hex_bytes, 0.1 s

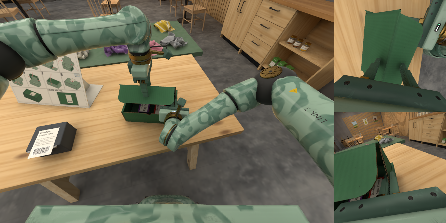R 33 413 361, 7 30 95, 100 2 -8, 2. L -81 331 362, 1 100 0, -5 0 -100, 55. Base. Head 0 53. Camera 528, 0 80 60, 100 0 0

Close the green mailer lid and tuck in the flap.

800800800800800800FFF7FE80B81A8127FF814804800800800800800
